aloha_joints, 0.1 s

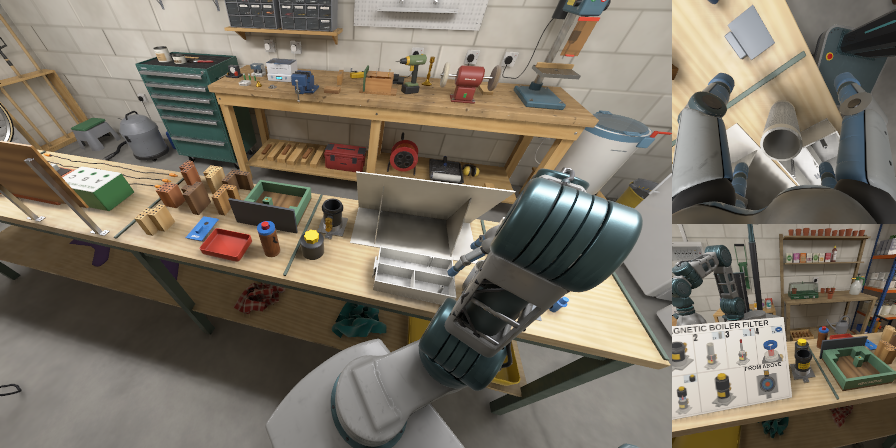R joints 102 -28 -4 124 0 60 -129, 102 -438 100, 0 0 -100, 58 81 0, 160, tips 0 -93 157, 94 0 157, 0 92 158, -94 0 157. Torso joints 548. Base. Camera 7 117 673, 59 -40 -71, -56 -83 0
[1.785, -0.482, -0.062, 2.159, -0.006, 1.043, -2.246, 1.00, 0.000, -0.093, 0.157, 0.094, 0.000, 0.157, 0.000, 0.092, 0.158, -0.094, 0.000, 0.157, 0.548, 0.000, 0.000, 0.000]

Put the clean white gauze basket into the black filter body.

[1.751, -0.452, -0.069, 2.136, -0.006, 1.071, -2.120, 0.89, 0.000, -0.080, 0.157, 0.082, 0.000, 0.157, 0.000, 0.081, 0.157, -0.082, 0.000, 0.157, 0.548, 0.000, 0.000, 0.000]
